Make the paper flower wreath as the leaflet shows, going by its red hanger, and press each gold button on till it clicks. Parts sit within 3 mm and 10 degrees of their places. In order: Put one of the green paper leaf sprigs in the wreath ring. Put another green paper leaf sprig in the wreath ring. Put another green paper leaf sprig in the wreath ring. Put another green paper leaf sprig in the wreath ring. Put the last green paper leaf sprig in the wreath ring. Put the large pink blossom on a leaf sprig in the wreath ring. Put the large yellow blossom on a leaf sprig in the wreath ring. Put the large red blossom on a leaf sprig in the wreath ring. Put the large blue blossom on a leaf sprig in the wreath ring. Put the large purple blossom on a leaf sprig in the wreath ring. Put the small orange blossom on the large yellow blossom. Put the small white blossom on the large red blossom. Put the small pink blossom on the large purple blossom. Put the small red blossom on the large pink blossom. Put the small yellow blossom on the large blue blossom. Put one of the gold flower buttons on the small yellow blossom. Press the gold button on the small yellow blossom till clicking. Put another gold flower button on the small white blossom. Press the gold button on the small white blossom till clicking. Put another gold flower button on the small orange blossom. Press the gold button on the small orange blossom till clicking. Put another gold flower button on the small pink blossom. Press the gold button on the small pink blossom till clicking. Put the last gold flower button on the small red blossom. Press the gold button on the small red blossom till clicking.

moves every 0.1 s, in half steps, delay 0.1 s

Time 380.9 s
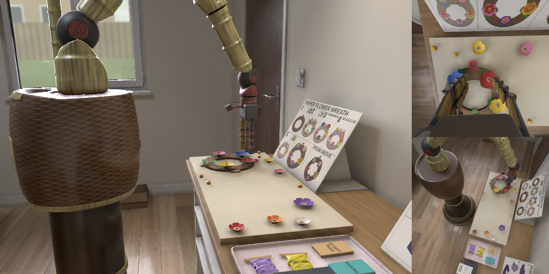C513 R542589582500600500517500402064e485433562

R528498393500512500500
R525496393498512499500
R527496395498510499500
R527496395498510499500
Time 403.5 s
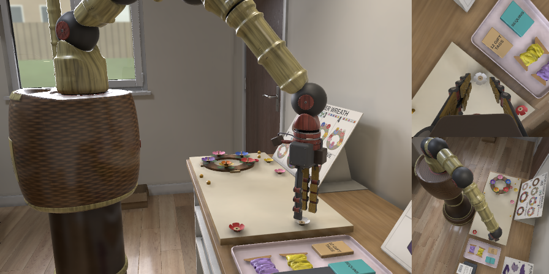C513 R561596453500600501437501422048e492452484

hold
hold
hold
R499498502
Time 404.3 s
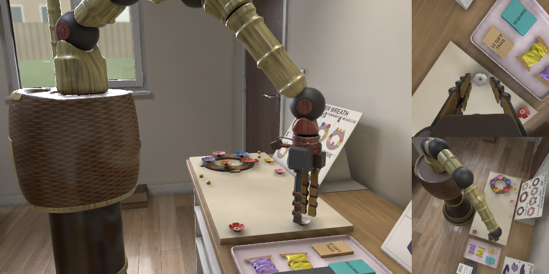C513 R560599454500600501437500422048e493454484

R497504501
hold
hold
hold
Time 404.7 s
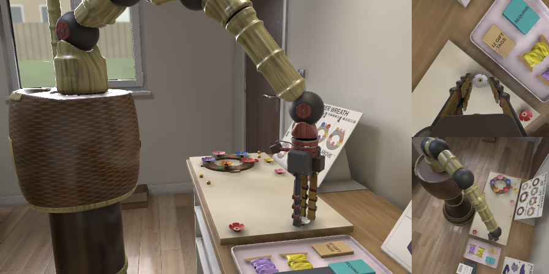C513 R560600454500600500437500422043e493455484

hold
hold
hold
hold
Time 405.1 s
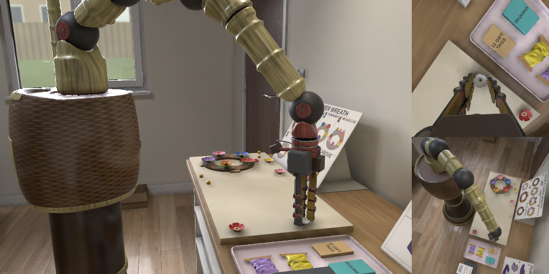C513 R560600454500600500437500422034e493455484

hold
hold
hold
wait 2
R496492502
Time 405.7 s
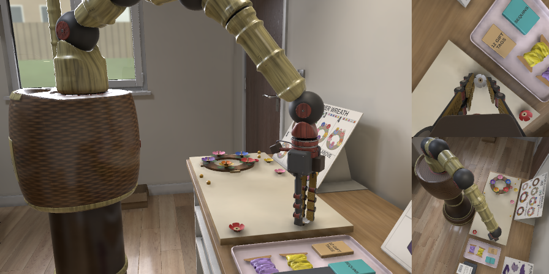C513 R560600454500600500437500422032e493455484

R496482502
R498466503
R497444508
R494434523
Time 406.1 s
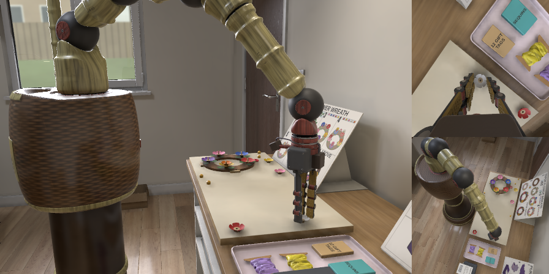C513 R560597454500600500437500422032e492452485

R490446554500498500500
R482468585502496501500
R480486603
R483492605500498500500
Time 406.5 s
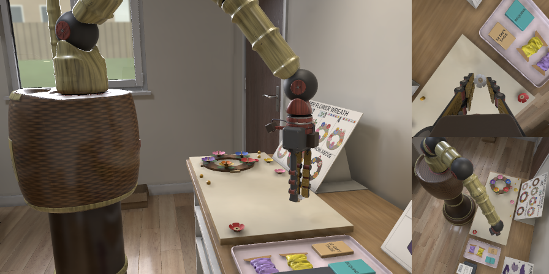C513 R558587465500600500439500421032e491441491

R480498606500496500500
R480496603
R479496604502498501500
R479496604502498501500
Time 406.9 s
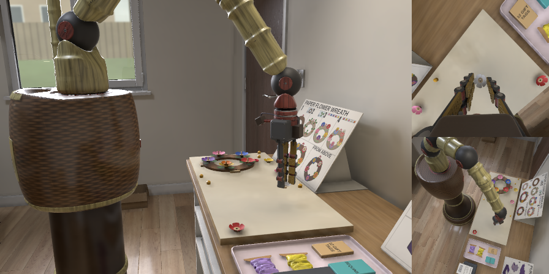C513 R555587484501600499440500420032e490435504

R480496606502496501500
R481496604
R480496606
R479496604502496501500
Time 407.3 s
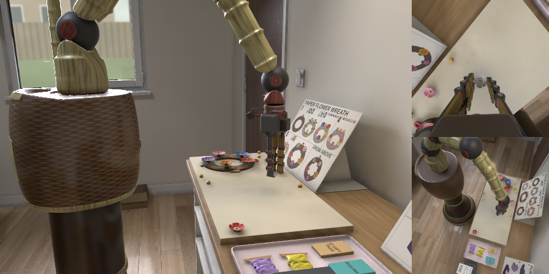C513 R551587510500600499442500419032e490431517

R480496606
R479498604501496498500
R480496606
R480496606502498501500
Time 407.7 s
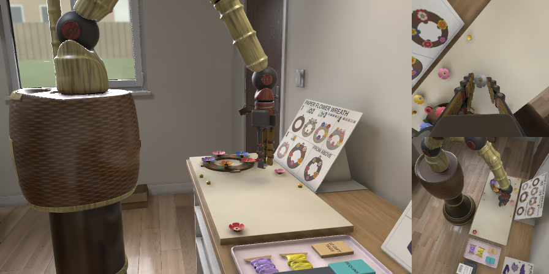C513 R547587532500600499444500417032e489429531

R479496604502498501500
R480496603503496499500
R480496603
R481498601502498501500
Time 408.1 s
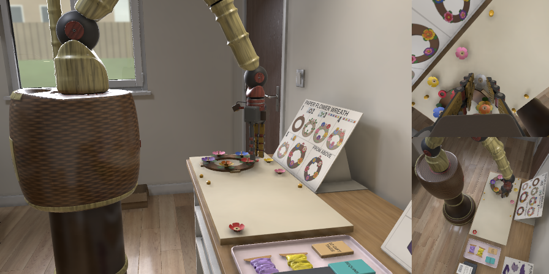C513 R543587552500600499445499417032e487428544

R484500593502498501500
R486504576
R490512546
R495516521
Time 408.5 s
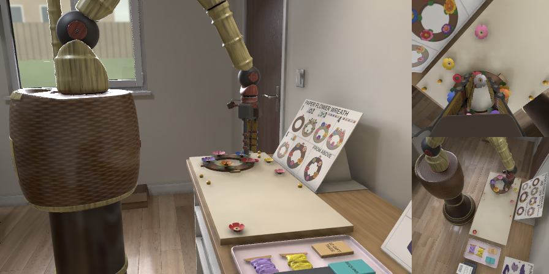C513 R539587575500600499447499415032e485430557

R497510505
hold
hold
hold
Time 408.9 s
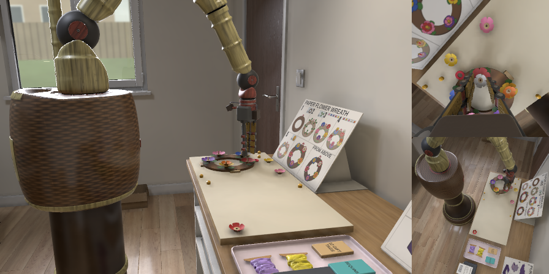C513 R539590578500600500447500415032e485432559

hold
hold
R501498496
R502500494
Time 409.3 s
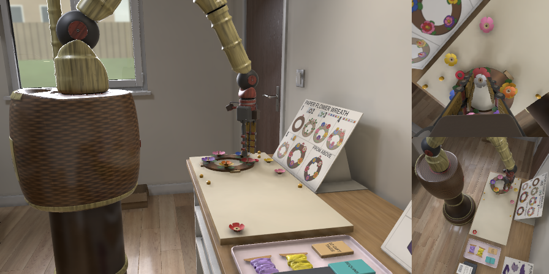C513 R539590578500600500447500415032e485432559

R502500494
R501500496
R499502497
R498504499
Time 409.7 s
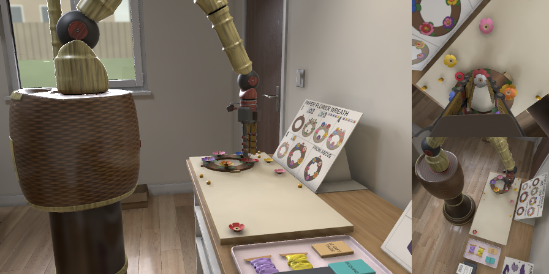C513 R539591577500600500447500415032e486433558

R498506499
R500508500
R498512499
R498512499500500500516
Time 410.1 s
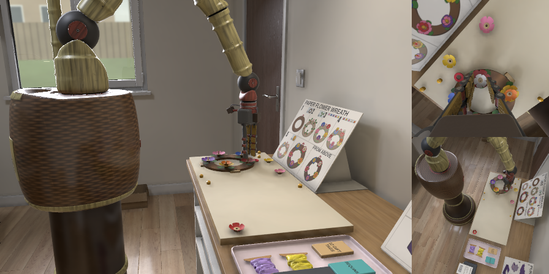C513 R539593578500600500447500415032e486434558

R498508499
hold
hold
hold
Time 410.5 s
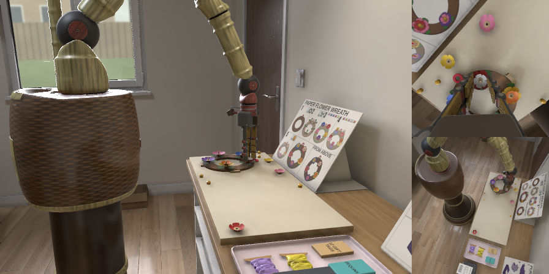C513 R540595578500600500447500415038e487436559

hold
hold
hold
R499492497
R498482496
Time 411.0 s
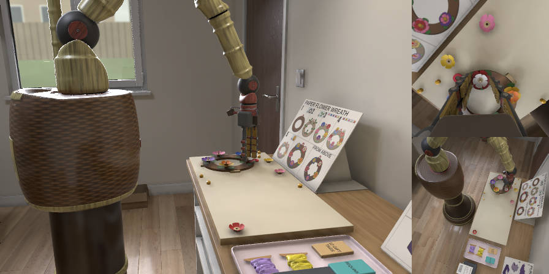C513 R539595578500600500447500415048e487436559

R503472492501498498500
R520470478500494500500
R542474461500490500500
R559484446500488500500
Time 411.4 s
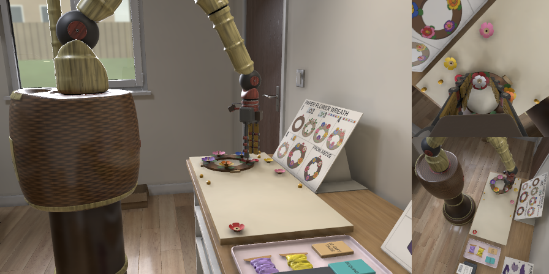C513 R543590575500600500449500414048e487433557

R568494437500486500500
R571498433500486500500
R569500436498486499500
R562512443498486499500
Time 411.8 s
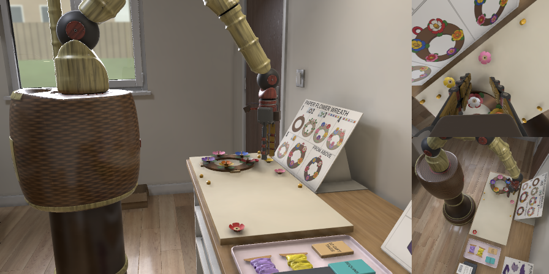C513 R556589563499600501457500410048e492437548

R548524455499490497500
R524530475499494497500
R508526491
R498514499
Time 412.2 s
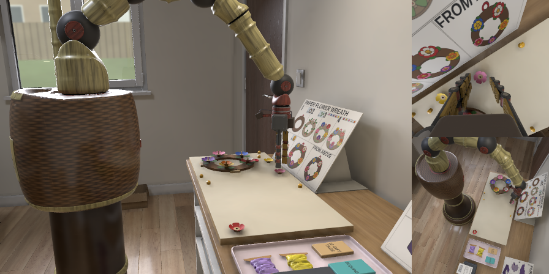C513 R567595554500600500464500407048e498445543

hold
R496496502
R497496501500500500500
hold
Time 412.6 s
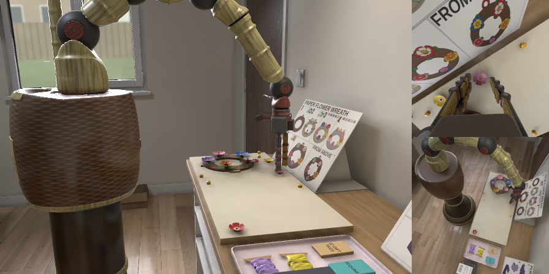C513 R566596554500600500464500407048e498447543

hold
R499498502
R498504503500498500500
R496510502
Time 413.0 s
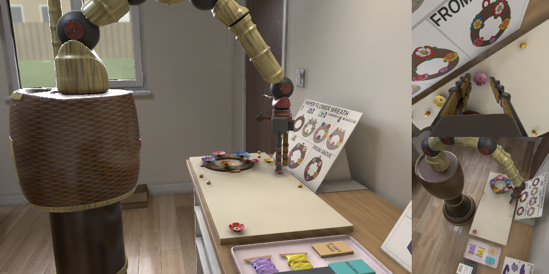C513 R567597553500600500464500407048e498447543

R497514501
R497512501500500500484
R497506501
hold
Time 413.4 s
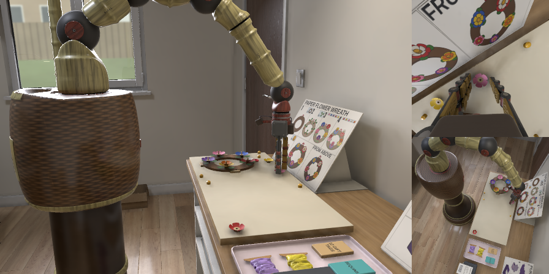C513 R566600554500600500465500406048e499450543

hold
hold
hold
hold
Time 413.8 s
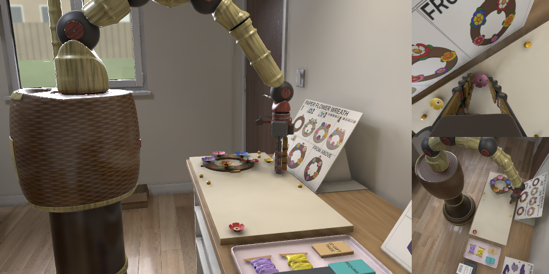C513 R566600554500600500465500406038e499450543

hold
hold
hold
R497498501
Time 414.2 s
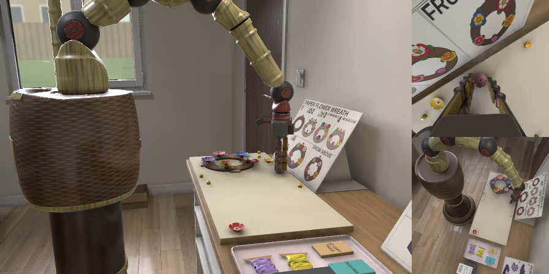C513 R567600554500600500465500406033e499450543

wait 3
R497494501
R497482501
R497464501
R491440503500502500500
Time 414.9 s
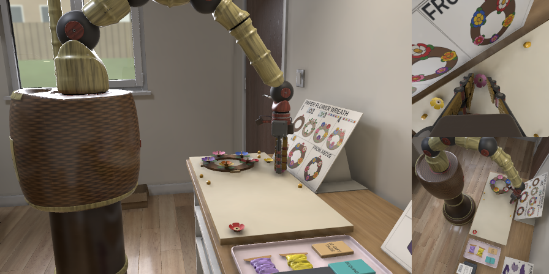C513 R566599554500600500465500406033e499449543

R473430511500506500500
R443446526500508500500
R412472539500508500500
R398490546500508500500
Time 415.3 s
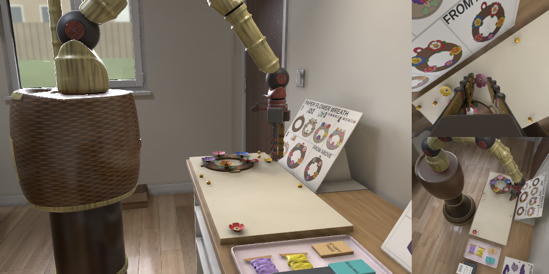C513 R561587556500600500462501408033e494437544

R398494549500510500500
R398498546499510502500
R398498546501508503500
R398498546502508501500
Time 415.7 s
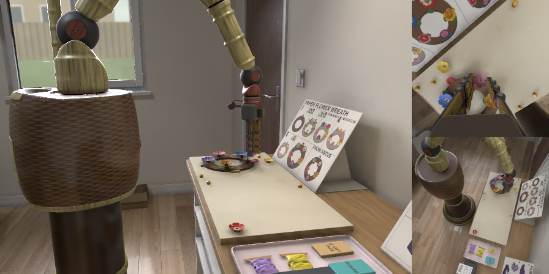C513 R539586566501600500456500410033e485428551

R396498545502508501500
R396496545501508503500
R400496543501508503500
R409500539502508501500
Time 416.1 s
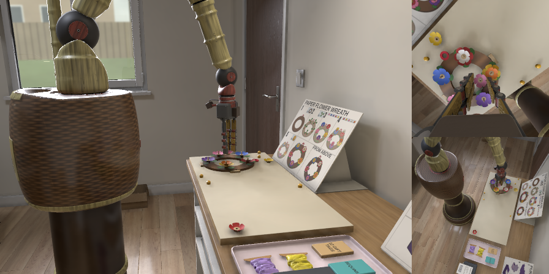C513 R517586576501600500450500413033e475422559

R424506532502506501500
R450514519
R474518509
hold
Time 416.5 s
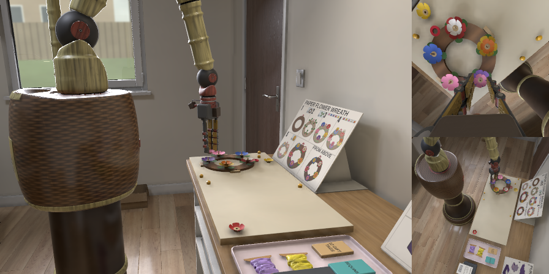C513 R501588584501600500447500415033e469420566

R498502499
hold
hold
hold
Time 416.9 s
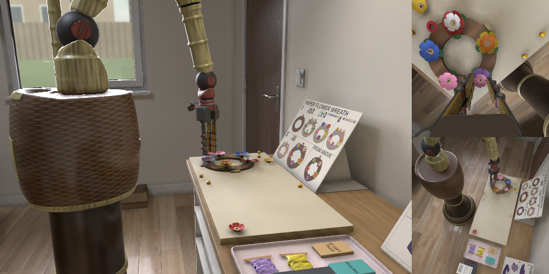C513 R500590584500600500447500415033e469422567

hold
hold
hold
R498500496
R498502496
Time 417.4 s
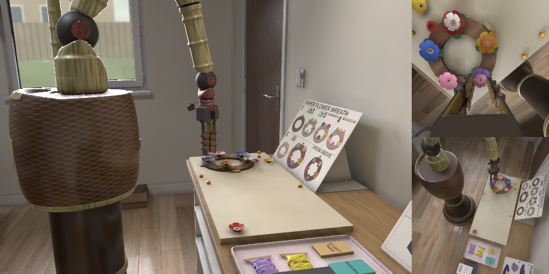C513 R500590584500600500447500415033e469422567

R498504496
R499504497
R499508497
R498510499
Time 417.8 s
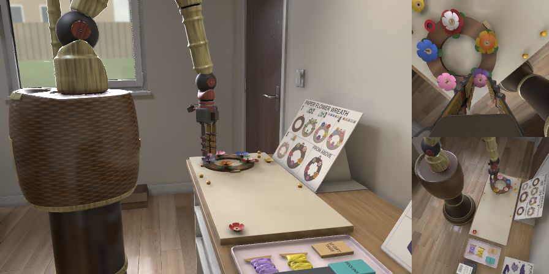C513 R499592584500600500447500415033e470423567

R498512499
R499508497500500500515
R499504497
hold
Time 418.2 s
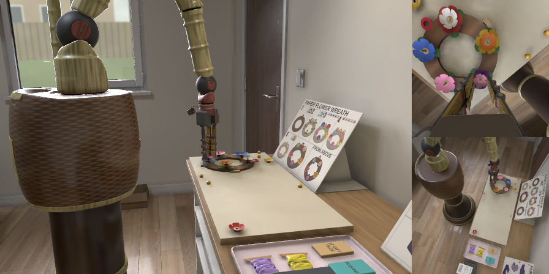C513 R499594584500600500447500415033e471425568

hold
hold
hold
hold
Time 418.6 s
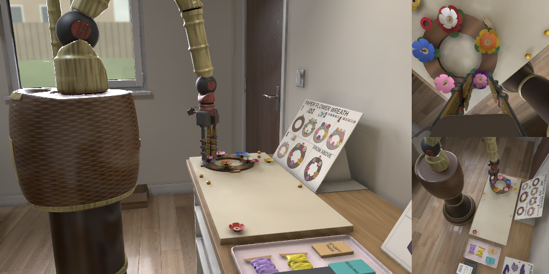C513 R499595584500600500447500415045e471425568

hold
hold
hold
hold
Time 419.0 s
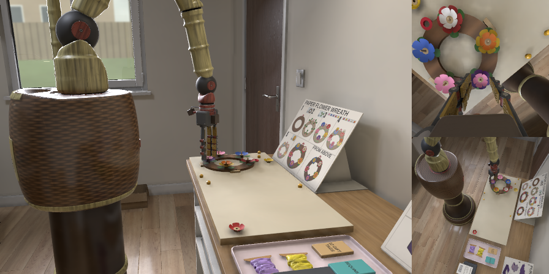C513 R499595584500600500447500415048e471425568

R499486497
R499472494
R503468471500504500500
R506474436500508500500
R511484408500512500500
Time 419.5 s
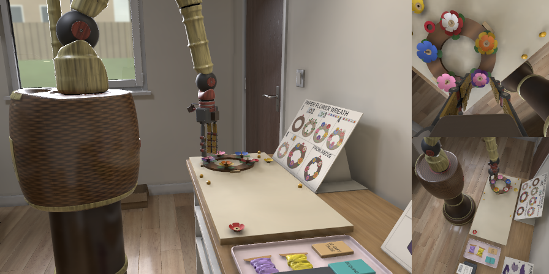C513 R500591582500600500446500416048e470422566

R513492394500514500500
R513498390500514500500
R512500389498514499500
R512498389498514499500
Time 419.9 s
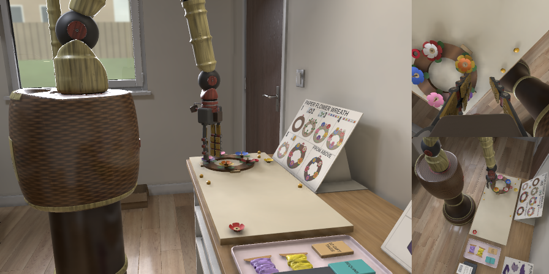C513 R503589561500600501438501421048e474419551

R513498390497514501500
R512498389497514501500
R512498389498514499500
R513498390498514499500
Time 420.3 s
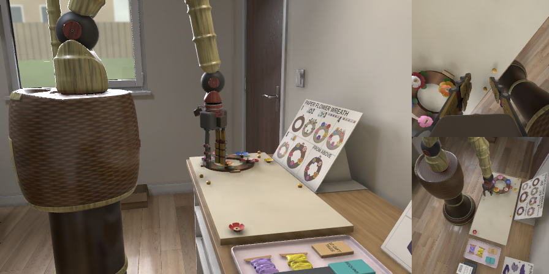C513 R506589538500600501430500428048e477419534

R513498390497516501500
R513498390497516501500
R512498391498514499500
R510498390498514499500
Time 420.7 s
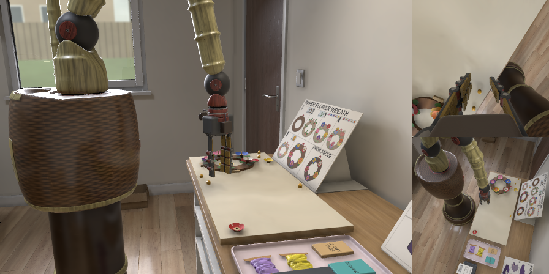C513 R509589514500600501423501437048e477420517

R510496390497514501500
R512496391497514501500
R514498393497514501500
R512498391497514501500
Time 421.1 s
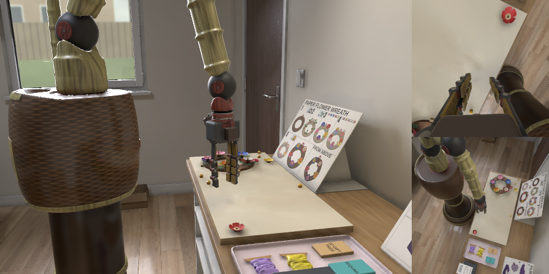C513 R512589490500600501416501445048e476422502

R513496390498514499500
R512496391498514499500
R512496391497514501500
R512504399497514501500
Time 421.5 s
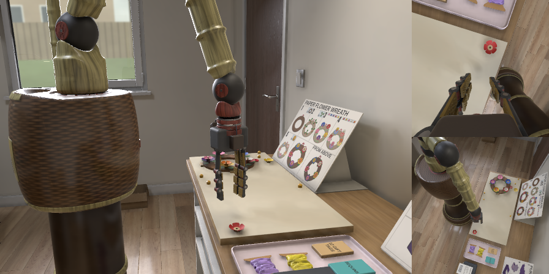C513 R515589467500600501411501454048e474425487

R511516408498514499500
R506528436498510499500
R503532468
R500524490
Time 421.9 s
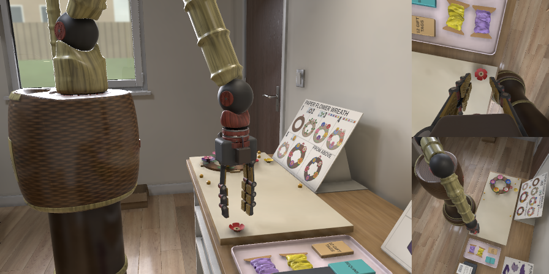C513 R517593448500600501407501463048e474432476

R497510501
hold
hold
hold
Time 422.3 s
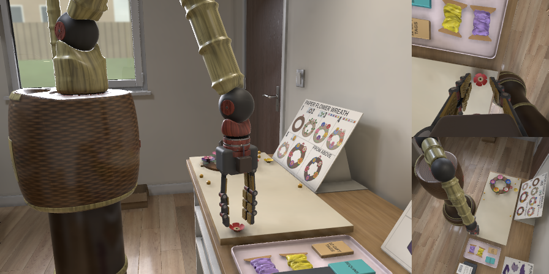C513 R518597446500600500407500463048e475435475

hold
R499502502
R498508503
R497514505
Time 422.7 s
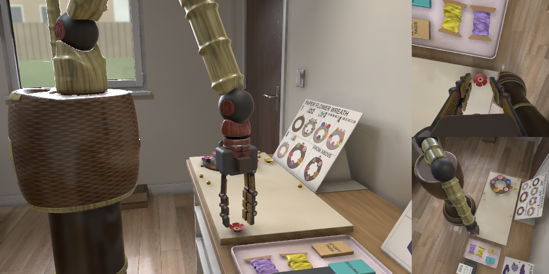C513 R518597446500600500407500463048e475436475

R495514504500500500484
R496508502
R497500501
hold
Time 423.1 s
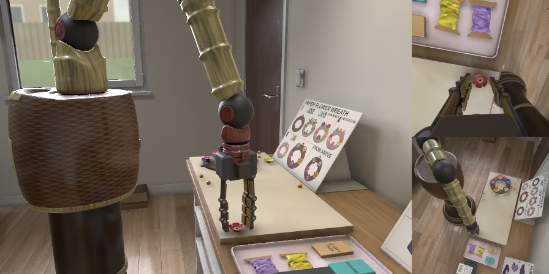C513 R517600447500600500407500463047e476438475

hold
hold
hold
hold
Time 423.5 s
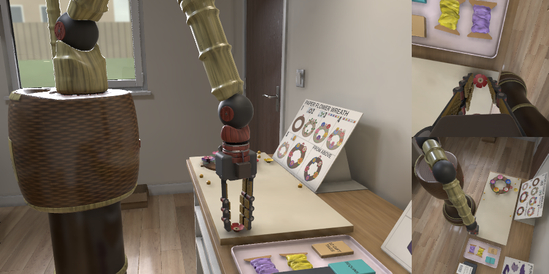C513 R517600447500600500407500463035e476438475

hold
hold
hold
hold
R499494502
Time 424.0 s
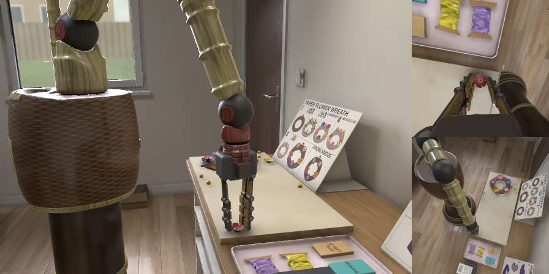C513 R517600447500600500407500463032e476438475

R499482502
R498464503
R496440512500496500500
R496432531500492500500
